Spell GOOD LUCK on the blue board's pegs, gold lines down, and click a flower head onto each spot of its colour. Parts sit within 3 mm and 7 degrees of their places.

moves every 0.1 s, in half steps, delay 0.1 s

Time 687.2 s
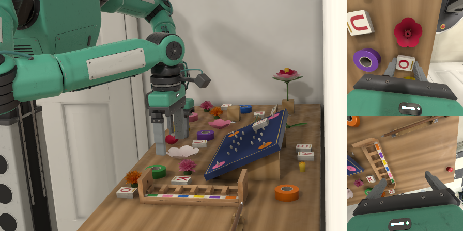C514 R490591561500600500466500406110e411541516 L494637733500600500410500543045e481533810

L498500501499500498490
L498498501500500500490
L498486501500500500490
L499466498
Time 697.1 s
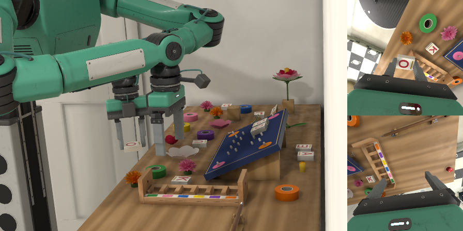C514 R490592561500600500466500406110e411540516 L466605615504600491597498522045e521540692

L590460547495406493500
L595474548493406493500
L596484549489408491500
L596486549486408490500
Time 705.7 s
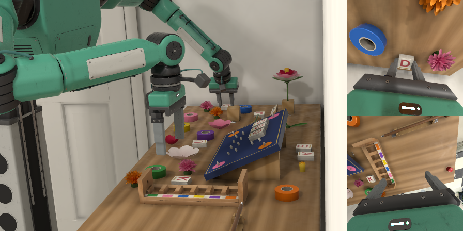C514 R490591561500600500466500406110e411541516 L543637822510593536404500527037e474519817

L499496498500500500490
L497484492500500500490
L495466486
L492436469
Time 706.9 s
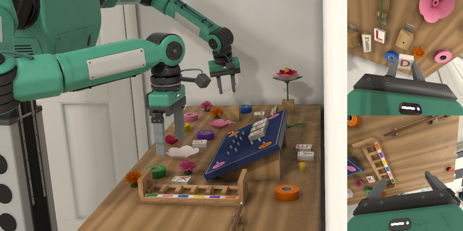C514 R491592561500600500466500406110e411541516 L542613780509595529400510499037e473515817

L503486363487464492500
L500488362487462492500
L500488362489462491500
L501488364488462494500
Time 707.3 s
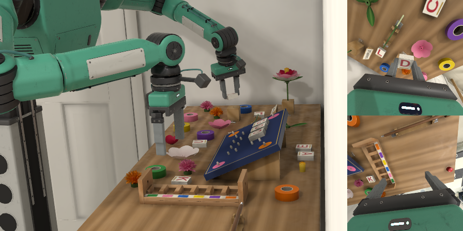C514 R490592561500600500466500406110e411540516 L543610752508597523405514472037e484524810

L501488364488464494500e568546437
L500486365488464494500
L500486362488462494500
L500488362488462496500
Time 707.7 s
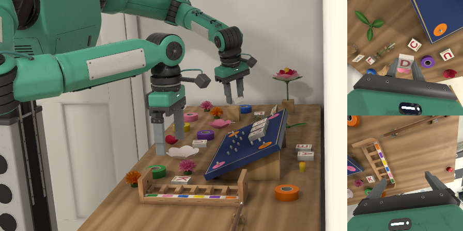C514 R490592561500600500466500406110e411541516 L543608723507598517417515446037e498534798

L501488364488462496500
L501486367488462496500
L500486365488462496500
L500488365489462498500e545534394
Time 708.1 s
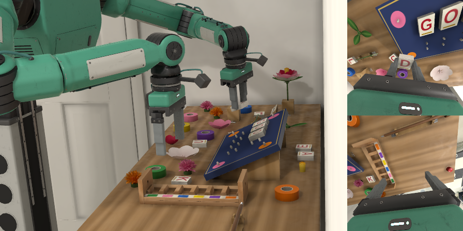C514 R490592561500600500466500406110e410541516 L544605694505599510436511424037e509545779

L501488364489462498500
L501486364489462498500
L501486364489462498500
L501490367490468500500
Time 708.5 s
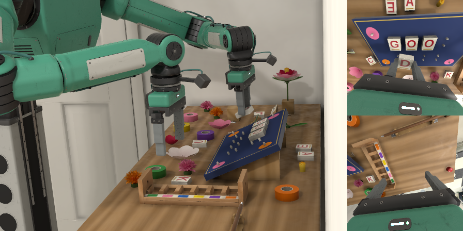C514 R490592561500600500466500406110e410541516 L544603666504600504459505409037e518552756

L502498371492474499500
L501516391494484499500e507512397
L501532416497492500500e500510417
L502540454497496500500e495512452
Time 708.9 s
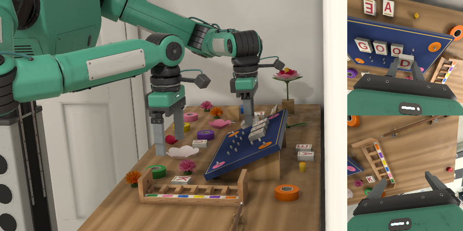C514 R490592561500600500466500406110e410541516 L545605640503600500475501403037e521556732

L501538484
L502522503
L499506506
hold
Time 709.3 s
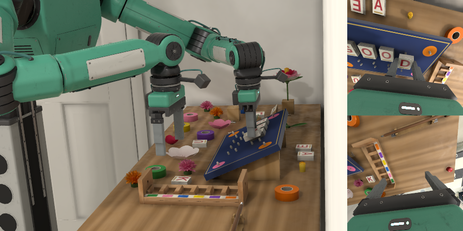C514 R490592561500600500466500406110e410541516 L546611636503600499476500403037e520558726

hold
hold
L500498503
L501498504
L500498507
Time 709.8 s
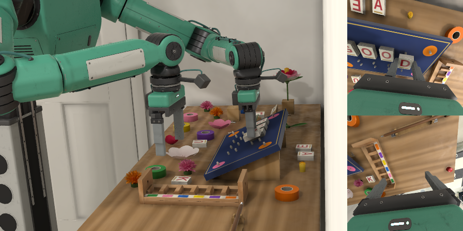C514 R490592561500600500466500406110e410541516 L545611636503600499476500403037e520558726

hold
L498498504
hold
hold
L501504502
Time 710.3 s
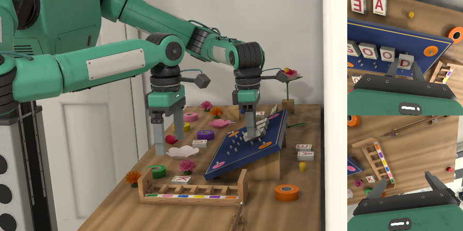C514 R490592561500600500466500406110e410541516 L546611636503600499476500403037e520558727

L503508500499500498500
L503512500
L503510500
L503510500
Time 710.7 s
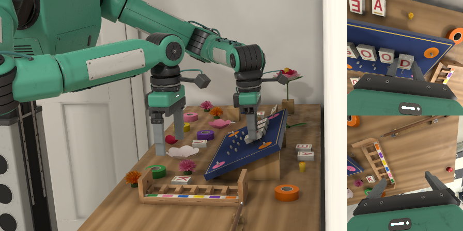C514 R490592561500600500466500406110e410541516 L546613636504600499476500403037e519559727

L503508500
L503508500
L503506500
L501504502
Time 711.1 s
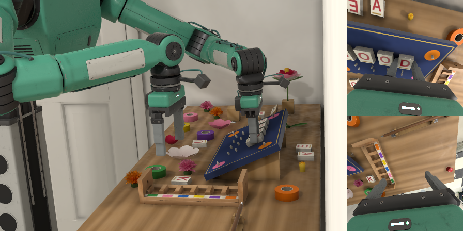C514 R490592561500600500466500406110e410541516 L547615636504600499476500403037e519559726

hold
hold
L501500502502500499510
L500500503502500499506
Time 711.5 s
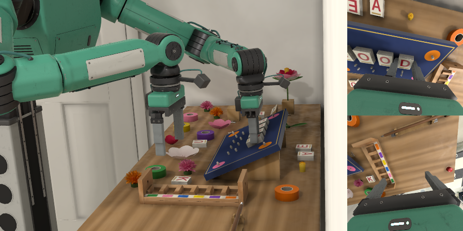C514 R490592561500600500466500406110e410541516 L547615636504600499476500403038e519560726

L500500503
hold
L498494501
L497480502
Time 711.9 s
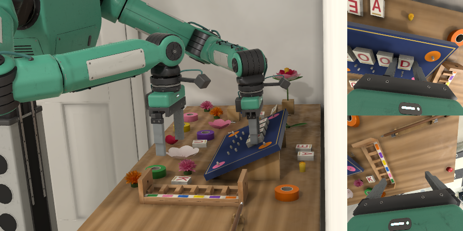C514 R490592561500600500466500406110e410541516 L548616636504600500476501403043e519560726

L498464504
L499444513500502500500
L500434527500504500500
L506446564503512500500
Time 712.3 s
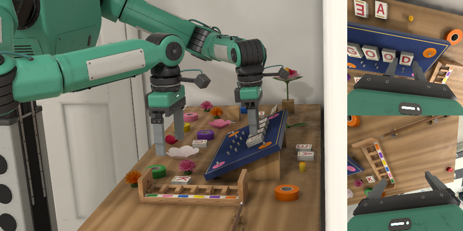C514 R490592561500600500466500406110e410541516 L547607637504600499475501403043e520557727

L514470603507522500506e507472583
L520492628510532500500
L521506637513540501500
L521514640514546502500
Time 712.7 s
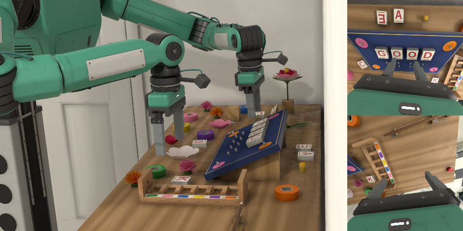C514 R490592561500600500466500406110e410541516 L551602658505600504458506410049e521552743

L521514640515546504500
L522514641516546506500e480464593
L521514640515546507500
L521514640515546507500
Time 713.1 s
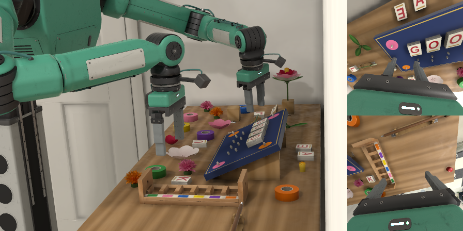C514 R490592561500600500466500406110e410541516 L556606688505599513430513430049e517546764

L521514640515546507500
L521512640516546508500
L522512639516544508500
L521514637515544511500
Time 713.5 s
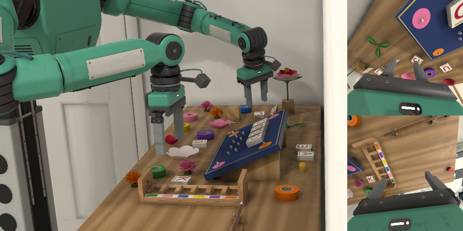C514 R490592561500600500466500406110e410541516 L560609717505597522410514458049e510539782

L521514637515544511500e467468553
L521512640515546511500
L521512640514544512500
L520522635514540512500
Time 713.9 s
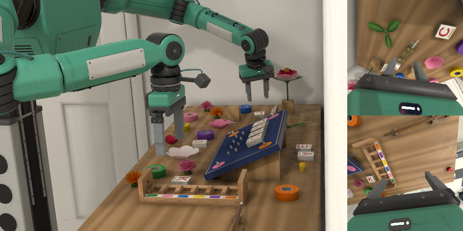C514 R490592561500600500466500406110e410541516 L565612746506595530401509491049e502533794

L520534628514536512500
L514554610510526510500
L511566588506514505500
L507560554503506500500
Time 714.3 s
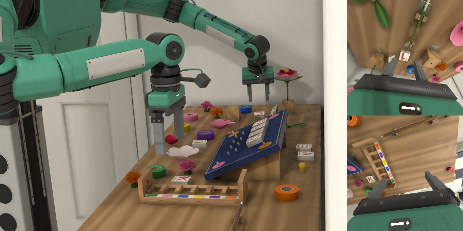C514 R490592561500600500466500406110e410541516 L569621772505593536401500513049e496531800

L504542527
L501520509
L498504501
L496498498
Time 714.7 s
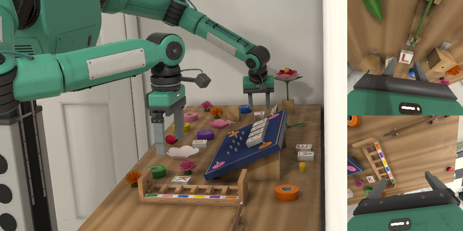C514 R490592561500600500466500406110e410541516 L571629778506593537401500515049e496534799

hold
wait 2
L498496497
L497496495
hold
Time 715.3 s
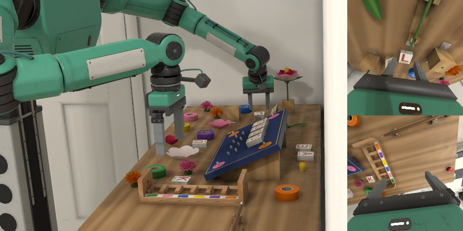C514 R490592561500600500466500406110e410541516 L570629777506593537401500515049e496534799

hold
hold
L498510504500504500500
L497520510500508500500e504504495
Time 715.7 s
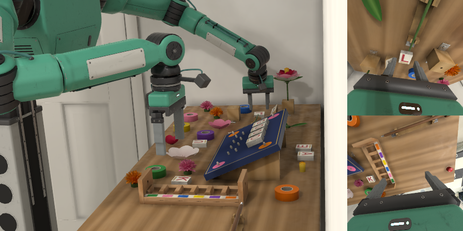C514 R490592561500600500466500406110e410541516 L570629777506593537401500515049e496534799

L498528511e509504491
L501528512e507510490
L499522508
L499512506500500500460
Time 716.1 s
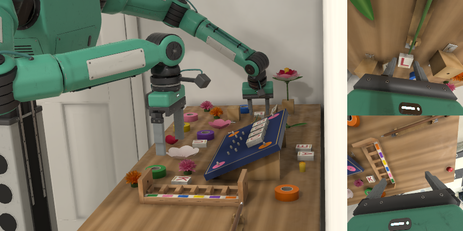C514 R490592561500600500466500406110e410541516 L570636779507593537402500518049e497535798

L500504503500500500460
L498498501500500500460
L497498500500500500490
L499494498500500500490
L497482492500500500490
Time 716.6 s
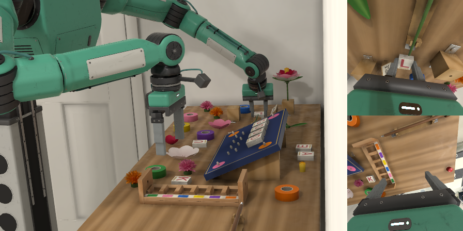C514 R490592561500600500466500406110e410541516 L570637780507593537402500518037e497536798

L496464483499500498500
L491434467498496497500
L483412446495488496500
L473412416491470491500
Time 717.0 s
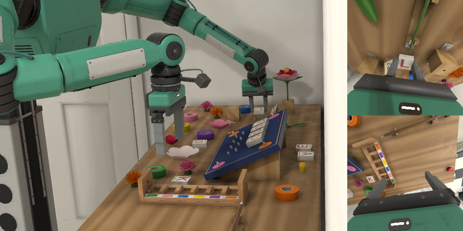C514 R491592561500600500466500406110e410541516 L570632778507593536402501518037e496533800

L467428391485454486500
L461452376481444484500
L457472366478438483500e521512478
L453484364480436485500e526516471
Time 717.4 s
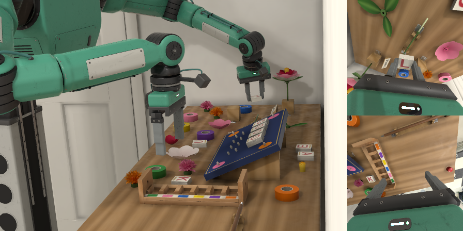C514 R490592561500600500466500406110e410541516 L564615756507596529401511488037e496531800

L452486363479436488500
L452488363479436491500
L453488364479436491500
L453488364480436492500
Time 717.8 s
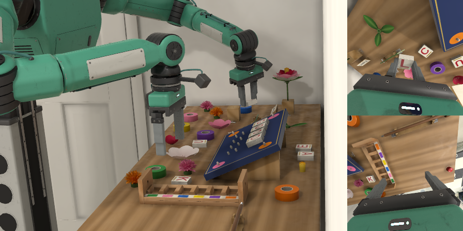C514 R490592561500600500466500406110e411541516 L554612727505598517419514443037e501536794

L453488364479436495500e533540440
L454490366480436497500e534540434
L456496369482440498500
L463514389487456499500
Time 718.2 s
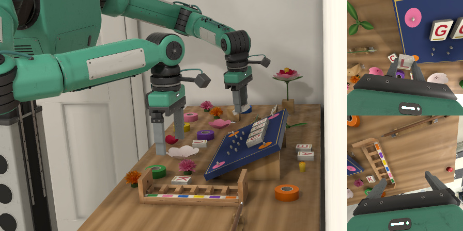C514 R490592561500600500466500406110e410541516 L544610698504600505454506412037e508544782

L471532415491474501500
L482542454496488501500
L493538483
L497522500499498498500
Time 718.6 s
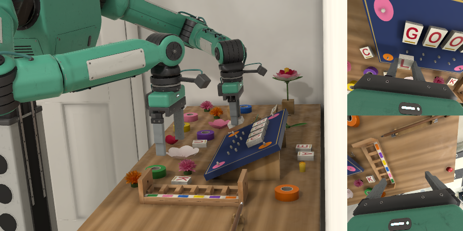C514 R490592561500600500466500406110e410541516 L539615680503600499475500403037e511553770

L498506501
hold
hold
hold
hold
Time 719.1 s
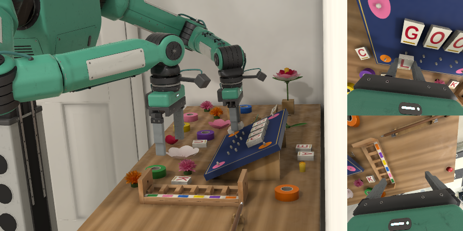C514 R490592561500600500466500406110e410541516 L538618679504600499476500403037e510555769

L500500503
hold
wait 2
L503504500
L504512499
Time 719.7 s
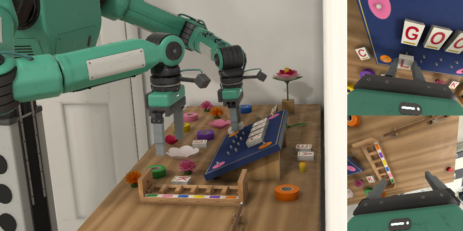C514 R490592561500600500466500406110e410541516 L539618680504600499476500403037e510555769

L504514499
L504512499
L504510499
L503510500
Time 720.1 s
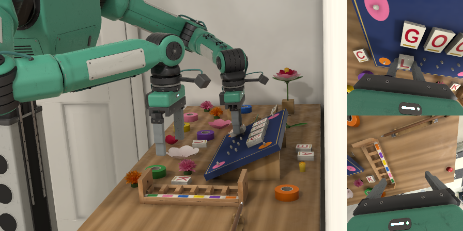C514 R490592561500600500466500406110e410541516 L540621679504600499476500403037e510556768

L503508500
L503506500
hold
hold
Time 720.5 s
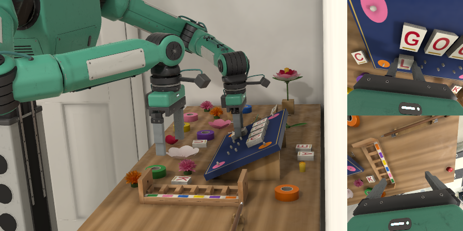C514 R490592561500600500466500406110e410541516 L541623679504600499476500403037e510556768

L498502501500500500510
L498502501500500500506
hold
hold
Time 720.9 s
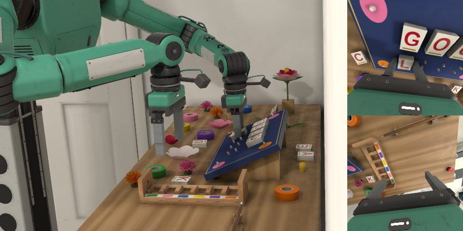C514 R490592561500600500466500406110e410541516 L541624679503600499475500403043e510557768

L498490501
L498476501
L497458502499496498500
L493442505500488500500e509476509
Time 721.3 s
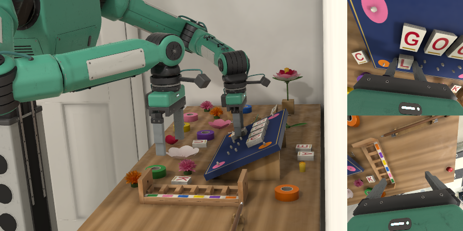C514 R490592561500600500466500406110e410541516 L541622679504600499475500403043e511556768

L482442513498472501500
L467456526498450501500
L452476539500430503514
L445490547498420504500
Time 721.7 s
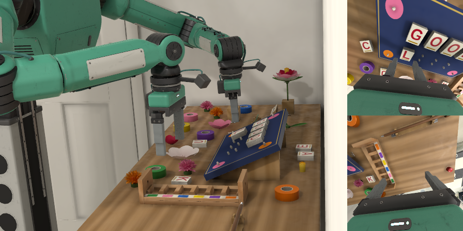C514 R490592561500600500466500406110e410541516 L537611682504600499496499400043e510552772

L442500549498416504500
L442508549500414503500e463504548
L443514548500412503500
L443520548500412503500
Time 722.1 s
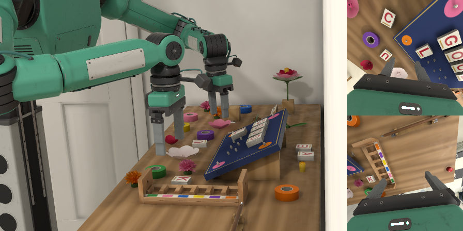C514 R490592561500600500466500406110e410541516 L526611691502600499553498415057e502554782

L446528545500414503500
L453536541501418502500
L460546533501432502500
L470556524501454502500
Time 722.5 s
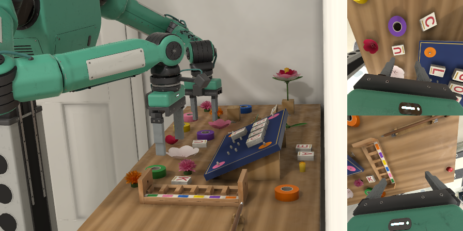C514 R490592561500600500466500406110e410541516 L515616701501600500593499462057e493556791

L480556514500474500500
L490546507e492510499
L497530502
L498512501500500500500
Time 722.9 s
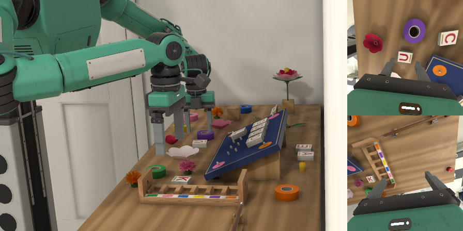C514 R490592561500600500466500406110e411541516 L511628704500600500599500485057e488559793

hold
hold
hold
L499510498500498500500
L499522498
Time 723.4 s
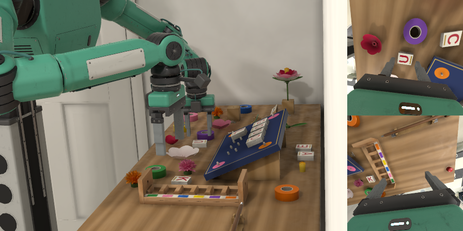C514 R490592561500600500466500406110e411541516 L511629704500600500599500485057e488559793

L497530500500498500500
L498530501
L498524501
L498516501499500498460
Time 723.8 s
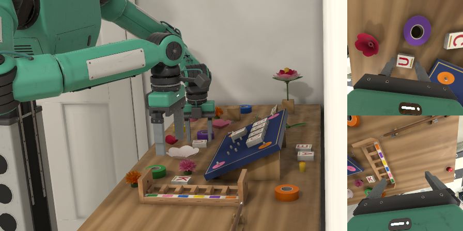C514 R490592561500600500466500406110e411541516 L511635704500600500599500486057e487561792

L500506500499500498460
L499500498500500500460
L500500500500500500490
L498496501500500500490
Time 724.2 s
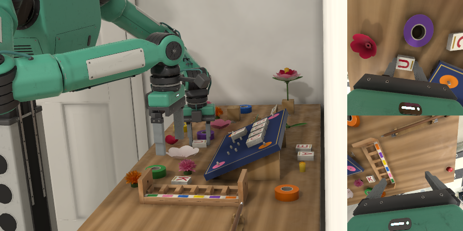C514 R490592561500600500466500406110e411541516 L511637704500600500599500486045e487562792

L498484501500500500490
L500466500
L500446497499508498500
L501436494500520497500
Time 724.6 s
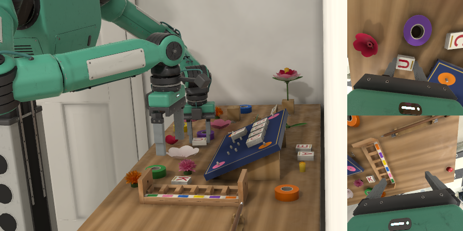C514 R490592561500600500466500406110e411541516 L511634704500600500599500486045e487561792

L506440491501546494500
L510450486500570490500e527472496
L511456480502584489500
L511462475502588489500
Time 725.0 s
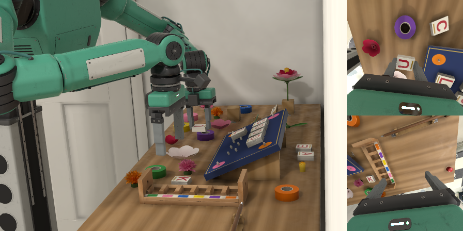C514 R490592561500600500466500406110e411541516 L512622702504600499590496456045e491556793

L514468471504590488500
L517472468505592487500
L519476464510592486500e536488472
L519480462511590485500
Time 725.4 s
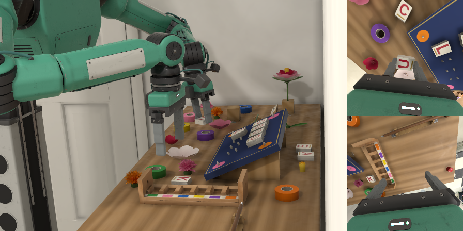C514 R490592561500600500466500406110e411541516 L515615696512599497544491411045e496553790

L521484461511590485500
L521486461514590485500
L521490463516590484500
L521492461517588483500e535486463
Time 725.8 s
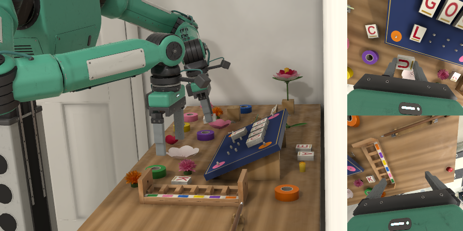C514 R490592561500600500466500406110e411541516 L520612688520598495479499402045e503551783

L521494461520588483500e538482461
L521494461522588482500e535482460
L524496461523588481500
L524498461526586481500
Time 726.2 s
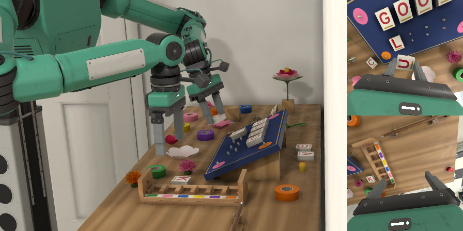C514 R490592561500600500466500406110e411541516 L525611679528596493425517436045e510548776

L523502464528586480500
L526508464528584480500
L527516466523570484500e525482460
L525526470519552489500
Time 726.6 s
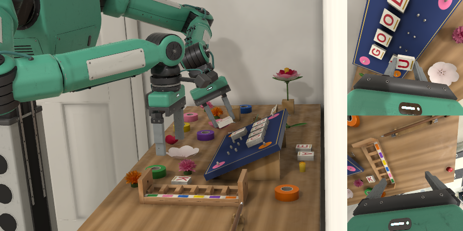C514 R490592561500600500466500406110e410541516 L530611672536593491407535488045e516544767

L523530481511530492500
L516530491
L507518500
L501506502500500500500
